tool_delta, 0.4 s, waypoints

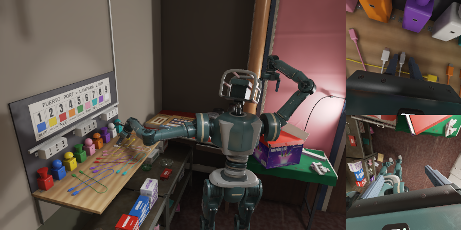R 670 413 1602, 0 100 0, 100 0 2, 110. L -399 806 1574, -55 82 15, 26 0 97, 29. Base. Camera 827, 0 35 94, 100 0 0

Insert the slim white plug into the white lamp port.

R500500500 L498500503500500500471
